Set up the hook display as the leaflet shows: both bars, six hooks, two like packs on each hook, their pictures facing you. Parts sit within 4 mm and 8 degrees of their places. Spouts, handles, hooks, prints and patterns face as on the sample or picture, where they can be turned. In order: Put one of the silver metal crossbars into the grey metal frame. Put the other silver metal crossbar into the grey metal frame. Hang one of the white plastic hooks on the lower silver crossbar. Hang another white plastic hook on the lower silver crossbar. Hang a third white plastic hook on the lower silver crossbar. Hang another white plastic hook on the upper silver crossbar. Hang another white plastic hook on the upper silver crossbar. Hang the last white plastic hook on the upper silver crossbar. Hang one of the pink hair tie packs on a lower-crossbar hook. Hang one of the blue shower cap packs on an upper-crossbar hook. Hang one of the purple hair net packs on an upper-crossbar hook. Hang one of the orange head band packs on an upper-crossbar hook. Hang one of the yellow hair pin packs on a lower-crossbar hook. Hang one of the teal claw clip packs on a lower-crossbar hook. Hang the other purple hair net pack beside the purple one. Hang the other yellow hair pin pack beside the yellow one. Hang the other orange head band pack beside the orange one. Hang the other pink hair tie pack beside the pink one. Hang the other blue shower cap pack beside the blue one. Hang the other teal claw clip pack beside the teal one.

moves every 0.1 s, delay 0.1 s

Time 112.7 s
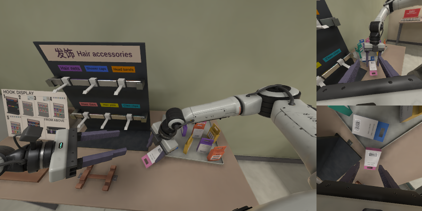C539 R494632317468595502554520418072e588546314 L468584305577543547552500414074e369551215 E482538

R501518500
R500510500500500500480
R500504500
R500501500
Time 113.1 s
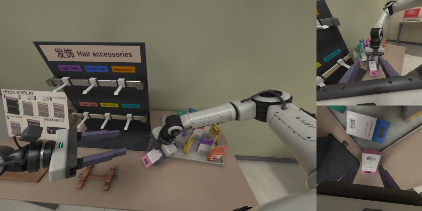C539 R494639317468595502554520418069e587551313 L468584305577543547552500414074e369551215 E482538

hold
R500499500
R500494500
R500485500
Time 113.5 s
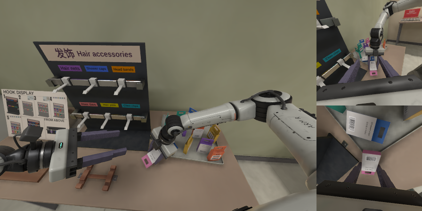C539 R494639317468595502554520418056e587551313 L468584305577543547552500414074e369551215 E482538

R500472500e504482501
R500460501
R500451500
R499446499499500501500
